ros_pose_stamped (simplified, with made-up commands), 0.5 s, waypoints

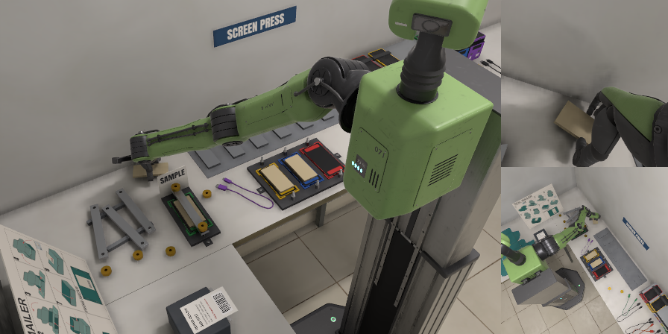R 347 -679 12, -4 0 -100, -40 -92 2, 30, tips 16 16 109, 16 78 110, 6 45 63, -11 43 56. Base. Camera 642 449 1128, -36 -62 -70, -86 51 -1
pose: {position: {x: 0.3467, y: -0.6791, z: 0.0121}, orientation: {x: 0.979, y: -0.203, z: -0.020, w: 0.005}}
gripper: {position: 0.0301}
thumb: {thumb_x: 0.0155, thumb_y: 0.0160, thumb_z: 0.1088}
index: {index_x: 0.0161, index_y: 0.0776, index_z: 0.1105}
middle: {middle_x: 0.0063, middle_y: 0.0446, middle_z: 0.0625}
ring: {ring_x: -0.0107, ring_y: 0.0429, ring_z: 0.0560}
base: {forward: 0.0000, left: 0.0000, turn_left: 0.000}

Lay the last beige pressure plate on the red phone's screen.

pose: {position: {x: 0.3728, y: -0.6414, z: 0.1186}, orientation: {x: 0.990, y: 0.035, z: -0.032, w: 0.130}}
gripper: {position: 0.0158}
thumb: {thumb_x: 0.0157, thumb_y: 0.0189, thumb_z: 0.1083}
index: {index_x: 0.0165, index_y: 0.0746, index_z: 0.1097}
middle: {middle_x: 0.0063, middle_y: 0.0446, middle_z: 0.0624}
ring: {ring_x: -0.0102, ring_y: 0.0427, ring_z: 0.0564}
base: {forward: -0.0002, left: 0.0000, turn_left: 0.000}
